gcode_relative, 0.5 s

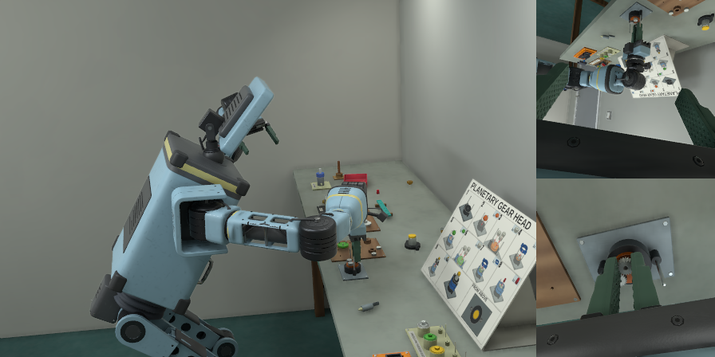R 525 -215 853, 1 1 -100, -18 -98 -2, 13. L 325 152 1154, 29 -73 -62, 95 29 11, 110. Base. Camera -54 -1865 1645, 18 94 -29, 97 -22 -8

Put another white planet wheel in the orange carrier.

T1 G91 G1 X-0.2 Y0.1 Z-10.6 A0.0 B0.0 C0.0 S0.1
